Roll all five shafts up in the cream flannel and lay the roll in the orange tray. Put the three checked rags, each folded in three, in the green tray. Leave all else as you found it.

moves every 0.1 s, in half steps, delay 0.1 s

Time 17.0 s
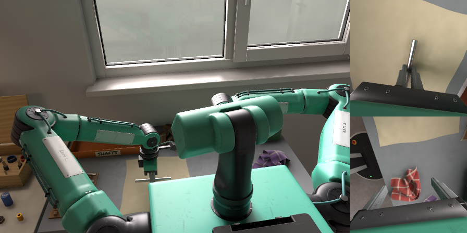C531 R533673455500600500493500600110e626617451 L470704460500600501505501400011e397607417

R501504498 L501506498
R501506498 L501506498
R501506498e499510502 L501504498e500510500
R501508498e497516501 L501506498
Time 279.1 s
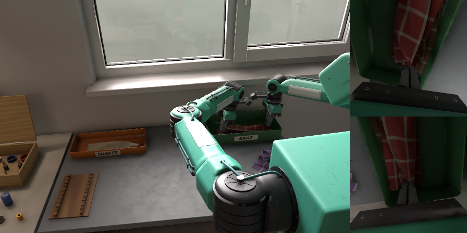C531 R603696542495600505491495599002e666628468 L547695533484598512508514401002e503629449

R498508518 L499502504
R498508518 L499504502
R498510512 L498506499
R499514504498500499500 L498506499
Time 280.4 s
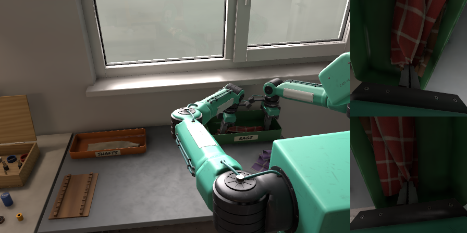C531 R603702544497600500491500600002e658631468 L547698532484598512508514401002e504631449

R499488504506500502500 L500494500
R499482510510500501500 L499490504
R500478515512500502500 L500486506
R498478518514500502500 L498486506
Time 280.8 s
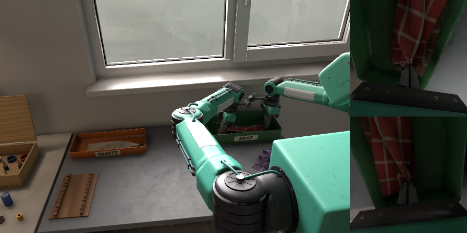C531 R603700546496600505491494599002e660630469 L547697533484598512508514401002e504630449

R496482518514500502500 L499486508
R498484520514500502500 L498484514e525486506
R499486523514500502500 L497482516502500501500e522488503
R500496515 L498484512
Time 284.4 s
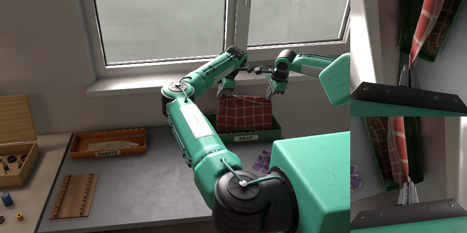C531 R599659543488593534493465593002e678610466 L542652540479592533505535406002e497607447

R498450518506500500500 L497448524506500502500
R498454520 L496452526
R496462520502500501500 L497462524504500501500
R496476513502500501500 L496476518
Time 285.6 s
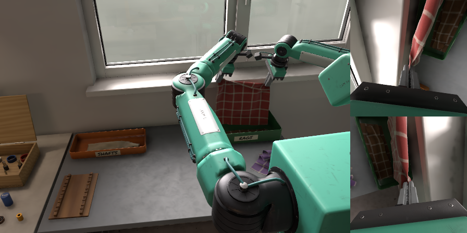C531 R599646550488592538493461592002e674605466 L542639548478590536504538408002e506601449

hold
hold
hold
hold
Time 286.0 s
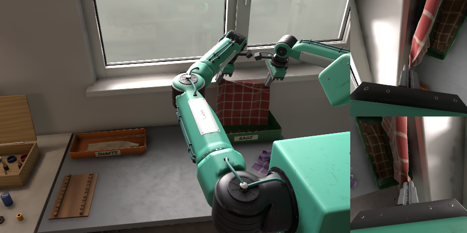C531 R599646550488592538493461592002e674605466 L542639548478590536504538408002e506601449

hold
hold
R499502502 L500504500501500498500
R499506508501502498500 L501510504
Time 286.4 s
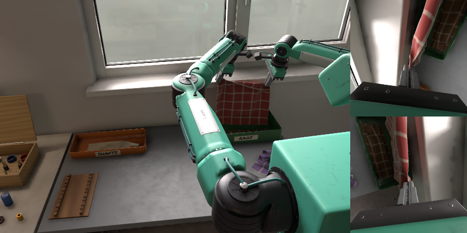C531 R599646550488592538493461592002e674605466 L542639548478590536505538408002e506601449

R500512513 L499520508501500498500
R501516511501500498500 L499526508e515514507
R501524504 L501530504501502498500e510514507
R501526498 L501528498
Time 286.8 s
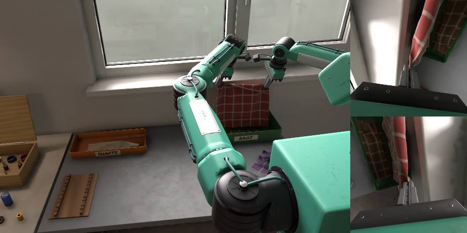C531 R599649553489592538493461592002e671606467 L542644550479591536505538408002e507603449

R503522490 L499522489
R503512484 L500512481
R501506469498500499500 L501504469498498499500
R503504459494500498500 L503502459494498498500
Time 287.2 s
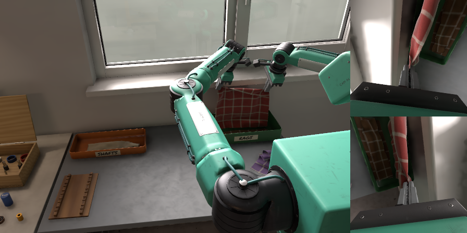C531 R599654551489592538493461592002e673608467 L542649548480591536505538408002e504605449

R503504457 L504504455494500498500
R504508459496500499500 L503508457496500499500
R504516461e513502498 L504514459496500499500
R505522464496500499500 L503520459496500501500
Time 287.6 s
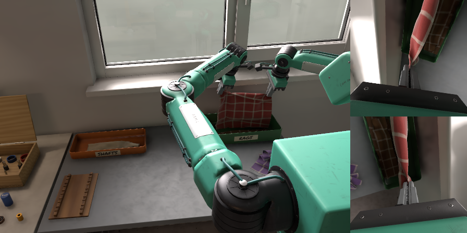C531 R600656542490593535493464593002e678609466 L543650539480592533505535407002e497606447

R503526465 L502526461496500501500
R502530467 L503532463496500499500
R503530470 L503534463494500498500e487512496
R503530470 L503532465494500498500
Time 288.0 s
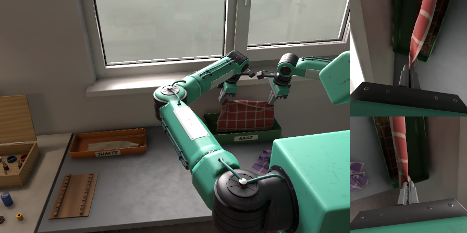C531 R601663535491594534493466594002e682610464 L544657531480593530505532405002e492608446

R503532470 L504532468496500499500
R502534475 L502536473496498499500
R499536489e500512500 L500536487
R498532506504500501500 L499534504498500499500
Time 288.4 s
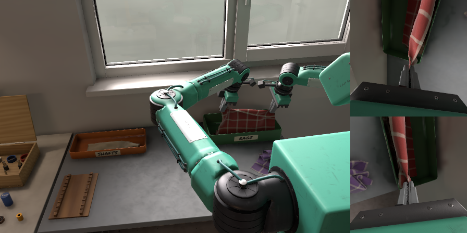C531 R601670530491594534493466594002e686614463 L544665525481594527507529405002e488611444

R498530520510500503500 L498532520
R497530529512500502500 L497530530502500501500
R496530532512500502500 L495530534504500501500
R494526532512500502500 L495528534
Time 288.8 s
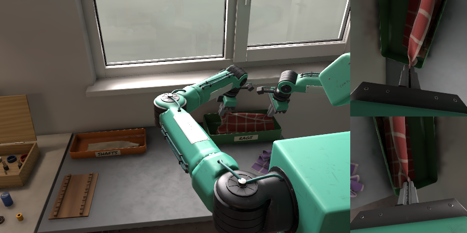C531 R601678535490591540493460591002e685617464 L544672530481594527506529404002e491616446

R496526532510500501500 L495528536504500501500
R498524533508500502500 L496528539
R496522532508502502500 L496528541504500499500
R494522532506502500500 L496526541504502499500
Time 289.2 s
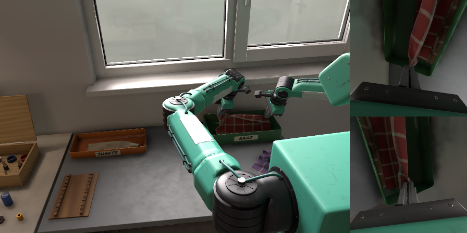C531 R600684543488588545494454588002e682622465 L543679539480594529506530405002e497620448

R495520530506500500500 L495528536
R498520525508500502500 L497526530504500501500
R499520516508500502500 L498524520e534512506
R498518508510500501500 L498522512
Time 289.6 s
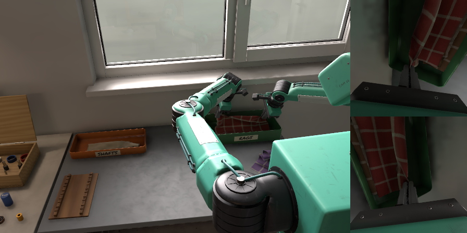C531 R599689549488586550495450586002e679625465 L542686547480593531506532406002e505624450

R498516499515500500500 L499520504
R501518492518500504500 L499522497
R502514486514500502500 L500518494
R502510480508500501500e509504497 L499516489498500499500
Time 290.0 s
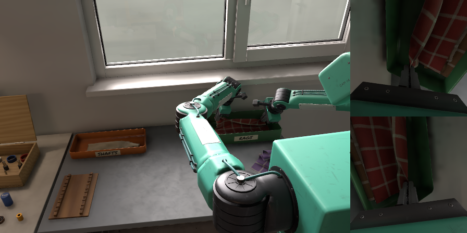C531 R599693549487580558495441580002e680629465 L542691548480593531506533406002e508626450

R502508475 L501512477492500498500
R500504473 L503510465488498498500
R502502473 L504506461486498498500
R503500476498500499500 L503502465486500498500
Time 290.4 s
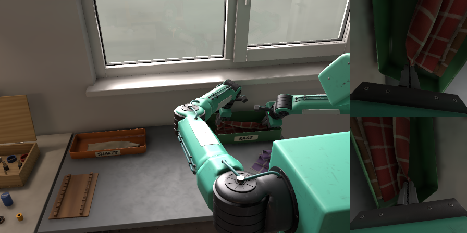C531 R599695544487579560495439579002e683629464 L542694543481595525507527404002e506628450

R503500478492500499500 L501500469488500498500
R500498479488500498500 L501500471490498499500
R500496481484500497500 L503500471490498499500
R499496483480500496500 L502498475490500497500
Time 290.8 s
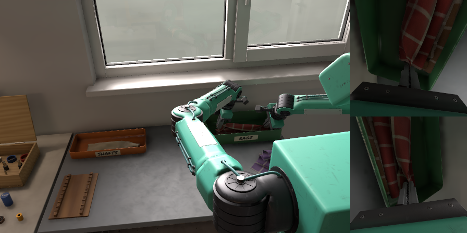C531 R600695540487583555495444583002e685629463 L543694537482597517507518402002e504628449

R500496487482500496500 L500498479492500498500
R501496492486500498500 L500498485
R502496494 L501498492498500499500
hold
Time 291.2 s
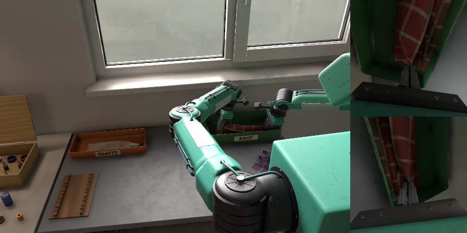C531 R600695538489589545494455589002e683627464 L543695534483598513508514401002e502629449

hold
R499498497
hold
R499502502
R498504506498500499500 L501500498
R497506510495500496500 L501502498499500497500
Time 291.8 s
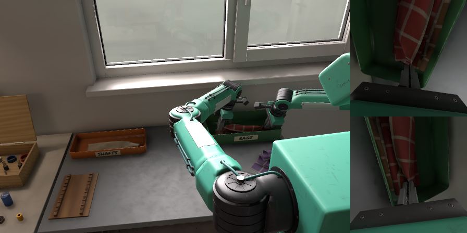C531 R600695538489589544494455589002e683627464 L543694533483598512508514401002e502629449

R496508511493500496500 L498504499
R498508514492500498500 L498504499501500498500
R500508515490500497500 L500502500e511496504
R500508515488500498500 L500502500e512500502
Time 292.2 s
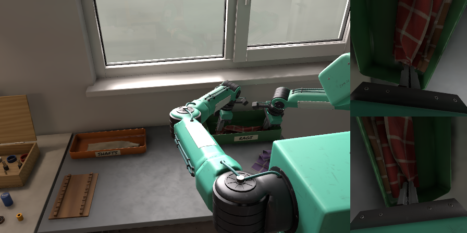C531 R600697541491591540493459591002e679628465 L543696534484598512508513401002e503630449

R498506514486500498500 L500502500e512506502
R497506510484500497500 L499506497
R498504506482500496500
R499502502484500497500 L499502497
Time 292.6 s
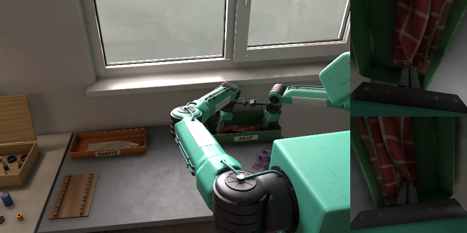C531 R600699544493595530492470595002e672629467 L543697534484598512508513401002e503629449

R499502497484500497500
R499502496484500497500 L501502496
R499500496484498499500
R501500496488498498500
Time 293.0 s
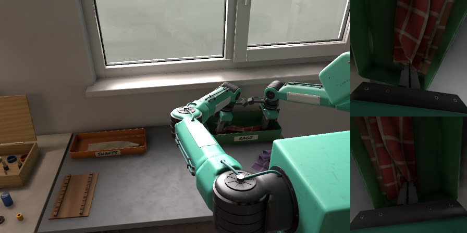C531 R599700545495598517492482598002e666630468 L543698534484598512508513401002e503630449

R501498496492500498500 L499498497
hold
R501496498498500499500
R501498498e487496500
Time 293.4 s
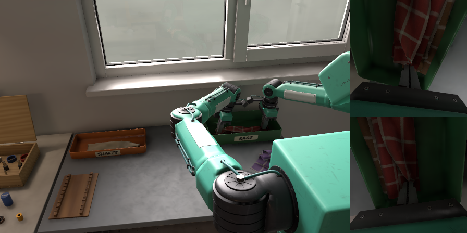C531 R599701544495599510491489599002e662631468 L543698534484598512508513401002e503630449

hold
hold
hold
R501494496504500501500
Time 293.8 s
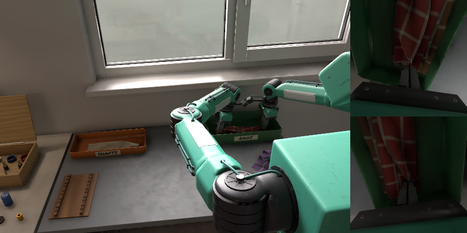C531 R600701544495599510491490599002e662630468 L543698534484598512508513401002e503630449

R504490495508500502500
R509484492508500501500
R510484488508500501500
R507486483 L499498496
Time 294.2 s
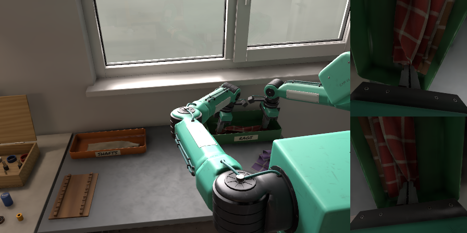C531 R600699544495599514491486599002e666629468 L543698534484598512508513401002e503630449

R507492479
R507494477496500499500 L499498496
R506496475492500499500 L499498496
R503496476490500499500 L499500496
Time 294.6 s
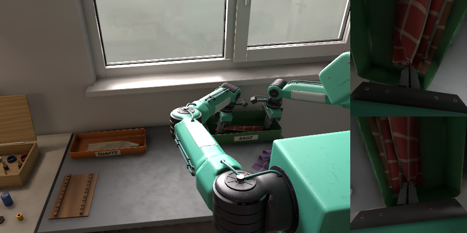C531 R602697540495599515491484598002e671627467 L543698534484598512508513401002e503630449

R504498482490500499500 L499500496
R501504492489500496500
R501512498485500495500 L499498496
R497514501487500496500
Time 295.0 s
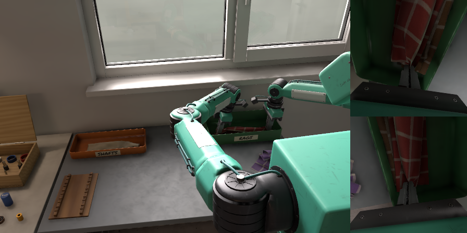C531 R603698537496600508491492599002e670628467 L543698534484598512508513401002e503630449

R499510502490500497500 L499500496
hold
R501500498
hold
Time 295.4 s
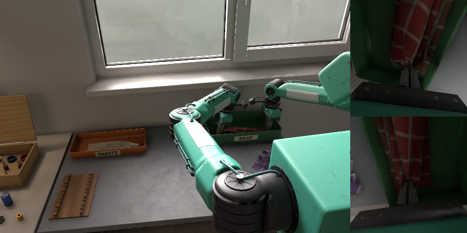C531 R602700537498600500491500600002e665630468 L543698533484598512508513401002e502630449

hold
R501498498501500498511
R499498496
R501500492501500496500
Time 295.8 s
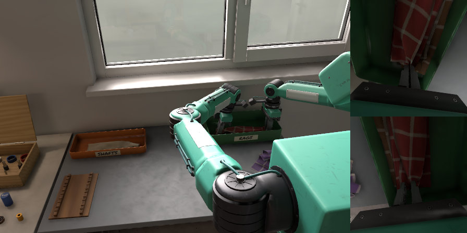C531 R603701537498600500491500600013e664630468 L543698533484598512508513401002e502630449

R500504494
R499506496
R499510496
R501510498
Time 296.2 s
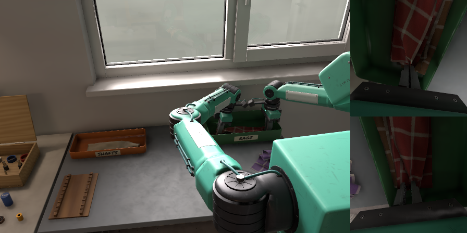C531 R602702537500600500491500600013e664630468 L543698533484598512508513401002e502630449

R501508498
R499506497
R499504497
hold
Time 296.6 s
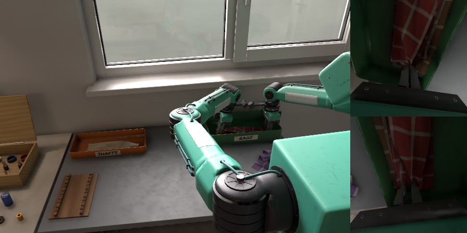C531 R602704536500600500491500600013e664631468 L543698533484598512508513401002e502630449

R501498498
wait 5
R501500498504500501500
R501502498508500501506
R500502500
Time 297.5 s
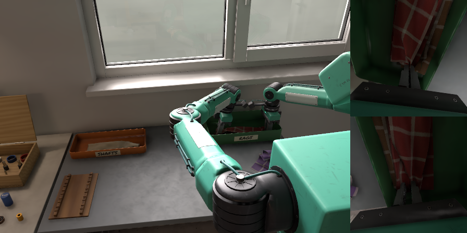C531 R602704537499600502491498600013e665631468 L543698533484598512508513401002e503630449

R501500503500500500508
R499500504
R499500504498500499505
R501500504498500499500
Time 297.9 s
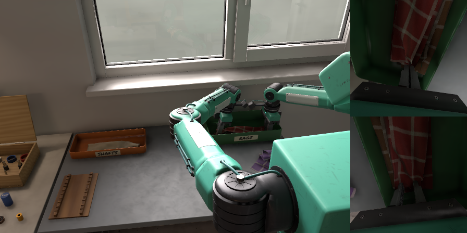C531 R602704537499600503491497600024e665631468 L543698533484598512508513401002e503630449

R499500502498500499505
R501500503498500499500
R499500504498500499505
R499500504
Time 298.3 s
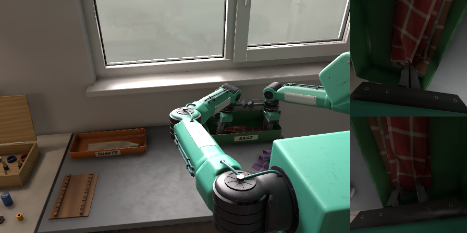C531 R602704539500600502491498600034e662632468 L543698533484598512508513401002e503630449

R499500504498500499506
R501500504
R499500502
R500500500
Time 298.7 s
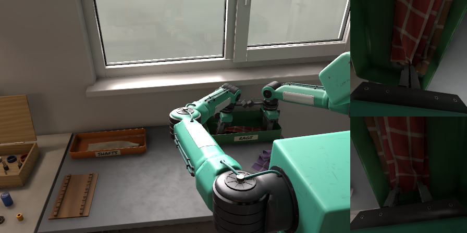C531 R602704540500600500491500600044e660632468 L543698533484598512508513401002e503630449

hold
hold
R501498498 L499498496500500500510
R501496498 L500498494500500500516
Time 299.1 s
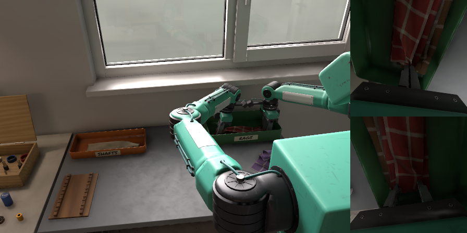C531 R602704540500600500491500600044e659632468 L543698533484598512508513401002e503630449

R501490498 L501498490
R501482498 L500496487
R501476498 L500490485496500499500
R501470496 L500484485494500498500
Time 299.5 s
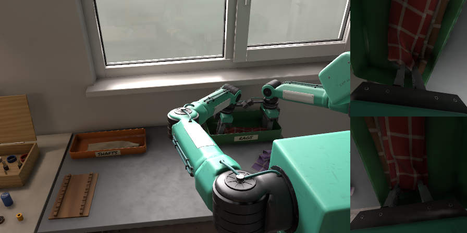C531 R602702540500600500491500600044e660631468 L543698531484598511508513401018e501630448

R501466496 L502476486494500498500
R499460496 L502470486494500498500
R498454493504500501500 L504462489497500497500
R499448491508500501500e516472501 L503456490502500494500
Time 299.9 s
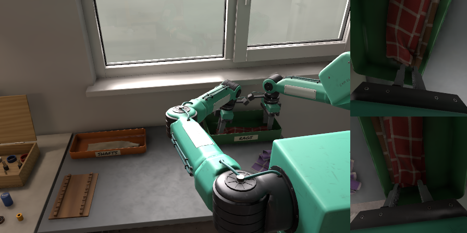C531 R602695540500600501491499600044e661628469 L544693529486599507508508401018e500628448

R500446487510500501500e523468499 L504452493505500491500
R497444482512500502500 L504452493503500490503
R497448482510500501500 L507454492504500493500
R495452482508500501500 L507456490506500495509
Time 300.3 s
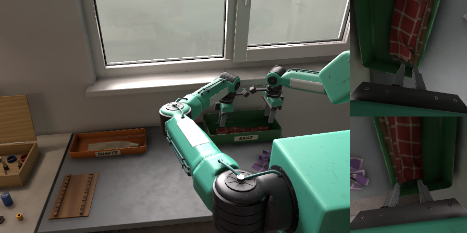C531 R602683537499600509491491599044e668621468 L545683528492599510509510401021e495624447

R493454477508500502500 L510456488506502495500
R490456474510500503500 L513456485508502494510
R488456471510500501500 L514456483510500495500e483482495
R488458467508500501500 L516458484509500497506e489478496
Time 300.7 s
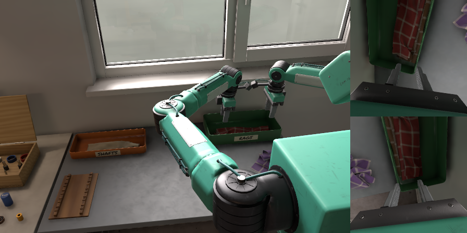C531 R600674533498599516491484598044e674617467 L547674525496599516508516402038e491621446

R490466472506500500500e507482498 L514466488507500498500
R493478481504500501500e503484499 L511474491505500497500
R495488490502500501500e498492499 L506486495
L501496496
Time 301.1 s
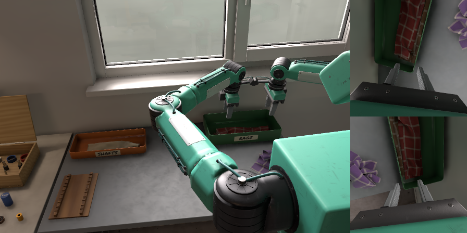C531 R598667528497598520492479597044e677612466 L550667523497598521509521403044e488617444

hold
R501498496
R501500496500500500492 L501500498500500500493
R501508504498500499500 L499508504498500499500
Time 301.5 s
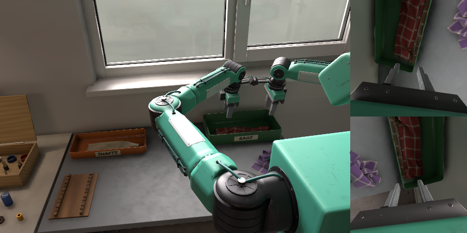C531 R598667528497598520491479597043e677612466 L550667523497598520509520402044e488617444

R502516513494500500487 L496518511497500497480
R504528520492500499500 L494528519493500496500
R503536524490500499490 L492536525491500495490
R505540525490500499500 L495540523490500497500
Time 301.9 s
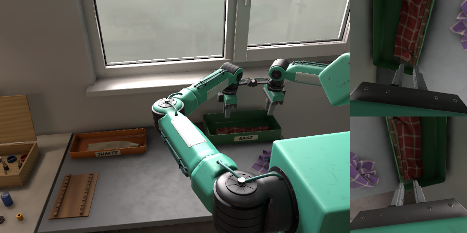C531 R598672531498599515491484598014e675614467 L549672527500599516509516402014e490619445

R503542522490500499495 L496542520490502497496
R503542518492500498500 L495542515490502497500
R503544511492500498500 L494544511492500498500
R502544507494500498500 L498544506494500498500
